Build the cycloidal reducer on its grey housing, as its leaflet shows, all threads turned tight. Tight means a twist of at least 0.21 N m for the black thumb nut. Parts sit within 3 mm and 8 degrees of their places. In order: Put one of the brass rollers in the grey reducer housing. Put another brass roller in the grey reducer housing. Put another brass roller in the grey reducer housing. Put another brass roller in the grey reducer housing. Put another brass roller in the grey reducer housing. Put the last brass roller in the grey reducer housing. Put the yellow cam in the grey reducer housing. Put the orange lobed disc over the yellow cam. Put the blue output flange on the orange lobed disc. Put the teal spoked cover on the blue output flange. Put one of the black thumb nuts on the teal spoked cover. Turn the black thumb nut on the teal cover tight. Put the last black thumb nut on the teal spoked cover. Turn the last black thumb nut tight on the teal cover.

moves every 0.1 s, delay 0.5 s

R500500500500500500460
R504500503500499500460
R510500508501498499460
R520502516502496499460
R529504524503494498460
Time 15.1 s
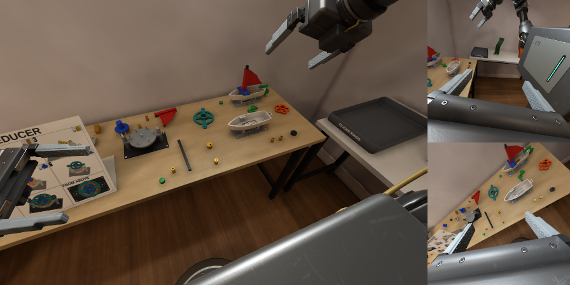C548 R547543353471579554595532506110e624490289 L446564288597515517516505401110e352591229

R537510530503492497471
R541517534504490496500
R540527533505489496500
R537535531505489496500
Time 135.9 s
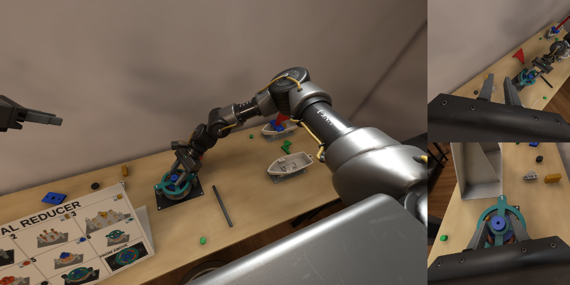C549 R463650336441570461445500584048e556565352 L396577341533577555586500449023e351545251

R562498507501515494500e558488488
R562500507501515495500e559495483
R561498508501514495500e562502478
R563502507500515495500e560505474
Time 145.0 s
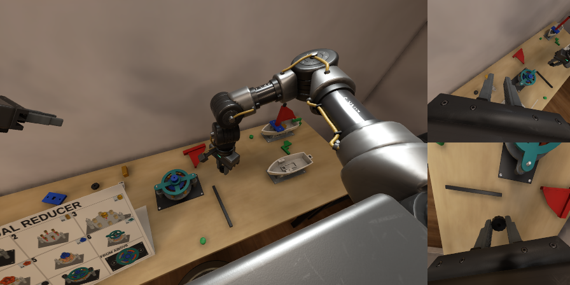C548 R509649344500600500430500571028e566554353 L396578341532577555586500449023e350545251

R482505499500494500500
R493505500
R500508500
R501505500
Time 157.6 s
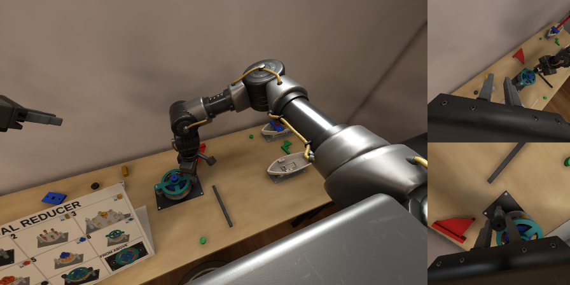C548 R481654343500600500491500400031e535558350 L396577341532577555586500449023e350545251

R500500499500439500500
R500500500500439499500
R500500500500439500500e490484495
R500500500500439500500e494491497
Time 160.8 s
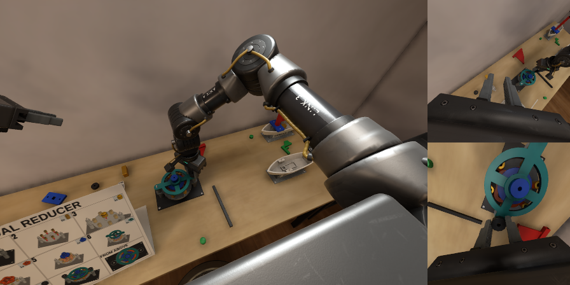C549 R481655343500600500422500563028e529546348 L396578341533577555586500449023e350545251

R500500500500561500500
R500500500500561500500
R500500500500561500500
R500500500500561500500e503511500
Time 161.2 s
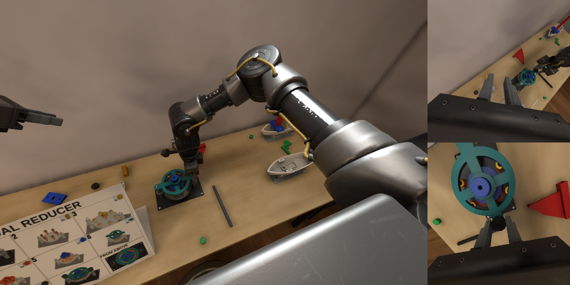C548 R481655343500600500492500600028e532551349 L396578341533577555586500449023e350545251

R500500500500561500500
R500500500500561500500e500501500
R500500500500561500500
R500500499500560500500e498496500
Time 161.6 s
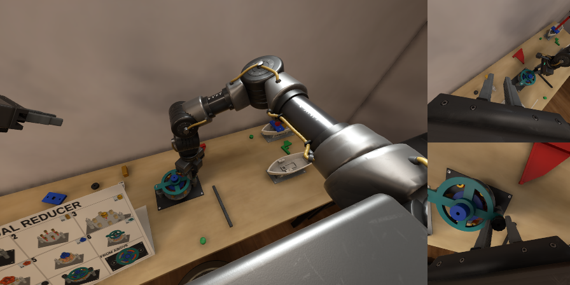C548 R481655343500600500567500575028e535557350 L396578341533577555586500449023e350545251

R500500500500561500500
R500500499500561500500e500497500
R500500500500561500500e499499500
R500500500500561500500e499499500
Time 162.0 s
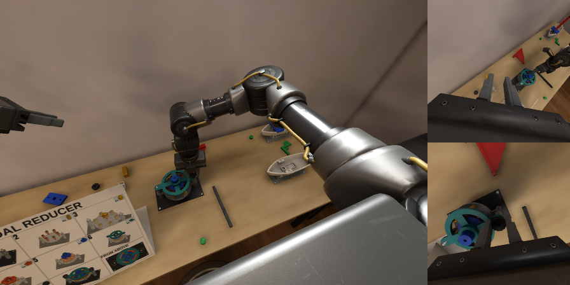C548 R481656343500600500600500503028e536562350 L396579341532577555586500449023e350546251

R500500500501561500500e501500500
R500500500501561501500e500503500
R500501500501561501500e499498500
R500501500500561501500
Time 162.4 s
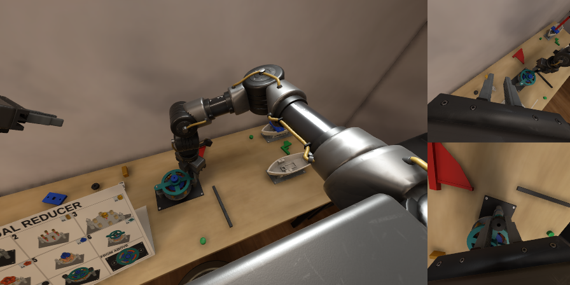C548 R481655343500600500571500430028e536561350 L396578341533577555586500449023e350546251

R500501500500561500500e502505500
R500501500500558500500
R500501500500539500500
hold
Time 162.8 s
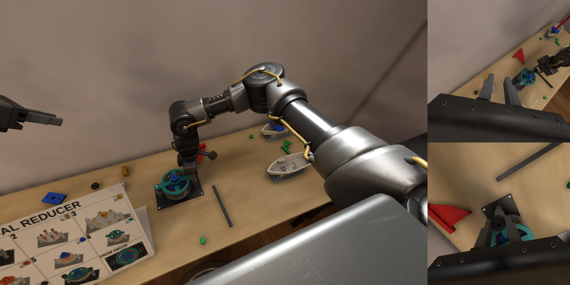C548 R481654343500600500499500400028e536560350 L396578341533577555586500449023e350545251

hold
hold
R500500500500500500500
hold
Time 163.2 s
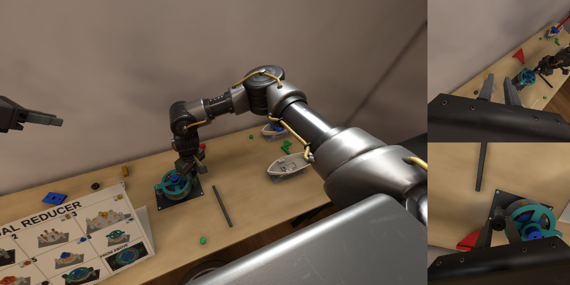C548 R481655343500600500428500431028e536562350 L396578341533577555586500449023e350546251

hold
R500500500500478500510
R500501500500455500508
R500501500500440500500e496486500
R500500500500439500500
R500499500500439500500
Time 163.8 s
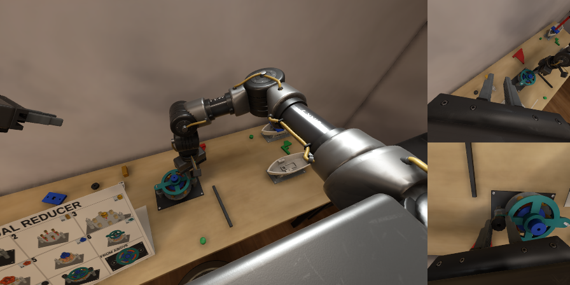C548 R481655343500600500418500443028e537563350 L396578341533577555586500449023e350546251

R500499500500439500500
R501500500500439500500e493485500
R500500500500439500500
R500500500500439500500
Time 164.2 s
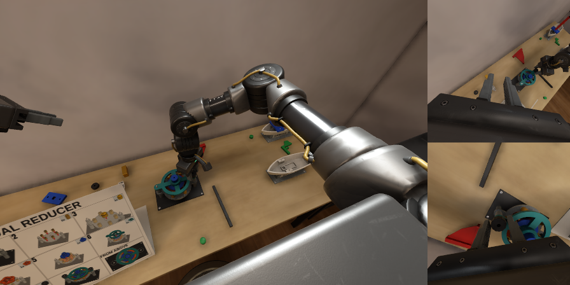C548 R481655343500600500462500408036e536561350 L396578341533577555586500449023e350545251

R500499499500439500500
R500499500500439500500e492484497
R501499500501439500500
R500500500500440500500
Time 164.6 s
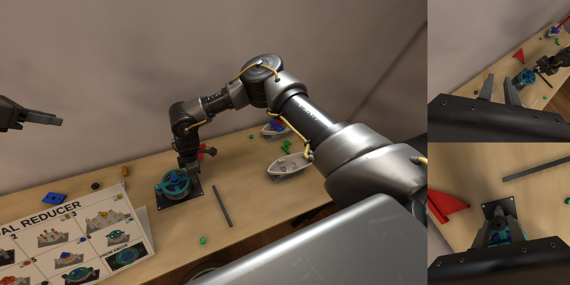C548 R481655343500600500540500408036e534556350 L396578341533577555586500449023e350545251

R500500499500439500500
R500500500500439500500e496494498
R501500500500439500500
R500500500500439500500e500500500
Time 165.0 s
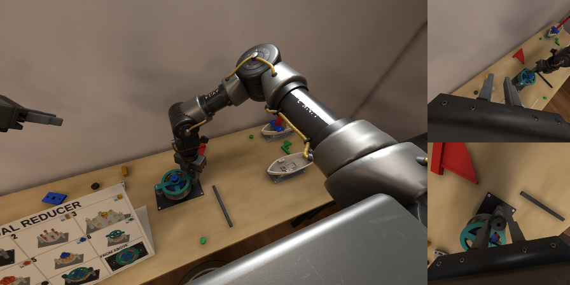C548 R481655343500600500594500466036e531550349 L396578341533577555586500449023e350546251

R500500500500439500500
R500500500500440500500e502502501
R500500500500439500500e500500500
R500500500500438500500e502502501
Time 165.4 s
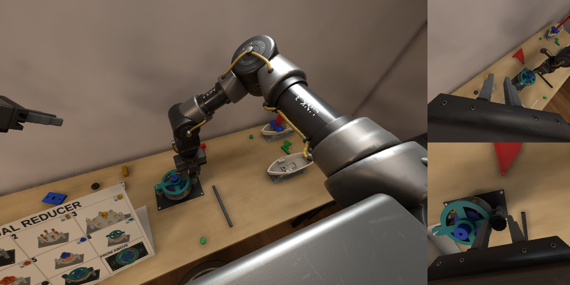C548 R481655343500600500590500544036e529546348 L396578341533577555586500449023e351546251

R501500500500439500500e500499500
R501499500500440500500e500500500
R500500500500439500500e502501501
R500500500500439500500e500501500
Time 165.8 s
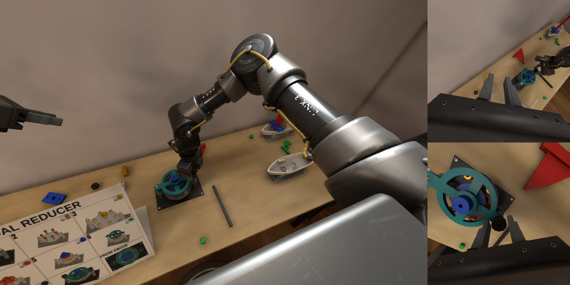C548 R481655343500600500531500595036e528545347 L396578341533577555586500449023e351545251

R500500500500439500500
R500499500500438500500
R500500499500443500500
R500500499500461500500
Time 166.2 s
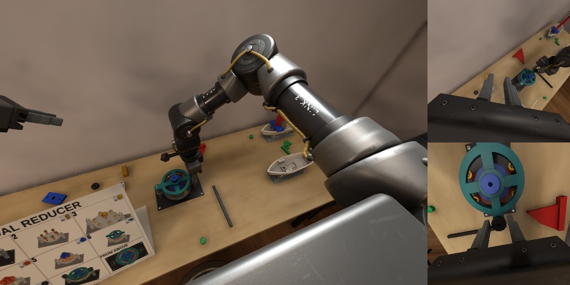C548 R481655343500600500452500588036e528545347 L396578341533577555586500449023e350546251

hold
R500499501
hold
hold
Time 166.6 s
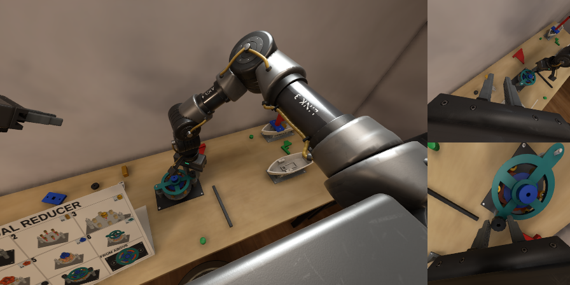C548 R481655343500600500403500526036e527543347 L396578341533577555586500449023e350545251

hold
R500500499500522500464
R500500500500545500500
R500500500500559500500
